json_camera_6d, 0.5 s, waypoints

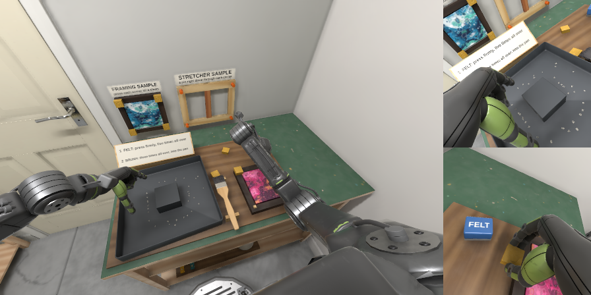R 155 24 748, -6 50 86, 98 -12 14, 27, tips 15 25 124, 23 66 125, 6 66 125, -10 42 56, -22 42 51. L -261 140 523, 30 67 68, 2 70 -71, 71, tips 16 12 123, 15 -106 124, 6 -44 74, -10 -40 67, -21 -39 60. Base. Camera 1429, 0 -71 -71
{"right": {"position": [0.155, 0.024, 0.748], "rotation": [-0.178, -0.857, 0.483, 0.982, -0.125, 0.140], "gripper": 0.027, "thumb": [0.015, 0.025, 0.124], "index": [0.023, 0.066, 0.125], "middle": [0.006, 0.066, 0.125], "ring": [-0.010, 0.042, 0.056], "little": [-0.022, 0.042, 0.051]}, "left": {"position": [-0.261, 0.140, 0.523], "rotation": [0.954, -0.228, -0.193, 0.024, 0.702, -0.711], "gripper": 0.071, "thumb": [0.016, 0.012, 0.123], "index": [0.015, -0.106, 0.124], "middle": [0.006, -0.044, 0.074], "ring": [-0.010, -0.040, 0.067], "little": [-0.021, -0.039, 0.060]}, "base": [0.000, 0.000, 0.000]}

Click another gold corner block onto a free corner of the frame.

{"right": {"position": [0.242, 0.041, 0.744], "rotation": [-0.266, -0.841, 0.472, 0.961, -0.192, 0.199], "gripper": 0.012, "thumb": [0.019, 0.060, 0.110], "index": [0.021, 0.048, 0.119], "middle": [0.005, 0.049, 0.118], "ring": [-0.011, 0.042, 0.056], "little": [-0.021, 0.042, 0.051]}, "left": {"position": [-0.260, 0.140, 0.523], "rotation": [0.954, -0.228, -0.193, 0.024, 0.702, -0.711], "gripper": 0.071, "thumb": [0.015, 0.012, 0.123], "index": [0.015, -0.106, 0.124], "middle": [0.006, -0.044, 0.074], "ring": [-0.010, -0.040, 0.066], "little": [-0.021, -0.039, 0.060]}, "base": [0.000, 0.000, 0.000]}
